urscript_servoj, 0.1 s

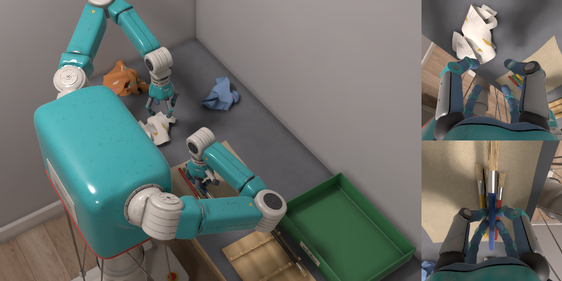R joints 66 30 -68 124 -109 99 148, 299 -65 55, 0 2 -100, -69 72 2, 17, tips 0 -15 123, 16 0 123, 0 16 122, -15 0 122. L joints 105 69 -91 137 -78 72 86, 316 198 172, 1 -1 -100, 100 -1 1, 59, tips 0 37 123, 36 0 123, 0 -36 123, -36 0 123. Torso joints 376. Base. Camera -270 -937 1484, 37 53 -76, 83 -55 2
servoj([1.1450, 0.5194, -1.1840, 2.1621, -1.9079, 1.7273, 2.5883]) # right
rq_move(220) # right
set_thumb([0.000, -0.015, 0.123]) # right
set_index([0.016, 0.000, 0.123]) # right
set_middle([0.000, 0.016, 0.122]) # right
set_ring([-0.015, 0.000, 0.122]) # right
servoj([1.8302, 1.1981, -1.5923, 2.3933, -1.3655, 1.2614, 1.5032]) # left
rq_move(135) # left
set_thumb([0.000, 0.037, 0.123]) # left
set_index([0.036, 0.000, 0.123]) # left
set_middle([0.000, -0.036, 0.123]) # left
set_ring([-0.036, 0.000, 0.123]) # left
set_torso([0.376])
set_base([0.000, 0.000, 0.0000])

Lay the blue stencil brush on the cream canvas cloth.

servoj([1.1326, 0.4757, -1.2174, 2.1281, -1.9491, 1.7095, 2.5951]) # right
rq_move(251) # right
set_thumb([0.000, -0.010, 0.121]) # right
set_index([0.009, -0.001, 0.120]) # right
set_middle([0.000, 0.010, 0.119]) # right
set_ring([-0.010, -0.001, 0.120]) # right
servoj([1.8298, 1.1971, -1.5926, 2.3932, -1.3657, 1.2610, 1.5040]) # left
rq_move(133) # left
set_thumb([0.000, 0.037, 0.124]) # left
set_index([0.037, 0.000, 0.124]) # left
set_middle([0.000, -0.037, 0.124]) # left
set_ring([-0.037, 0.000, 0.124]) # left
